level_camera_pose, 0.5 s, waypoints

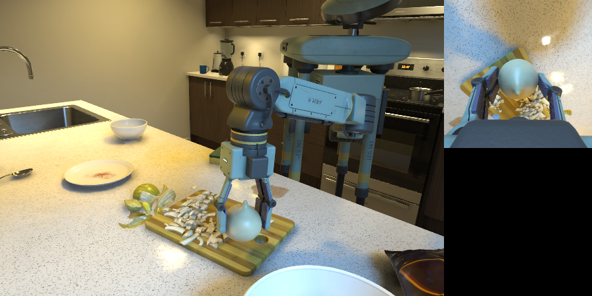R 40 325 525, -5 100 -7, -92 -7 -38, 71. Camera 411, 0 33 94, 100 -1 0
R510581381495600493408493462071

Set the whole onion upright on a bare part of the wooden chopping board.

R510590381495600493408493461067
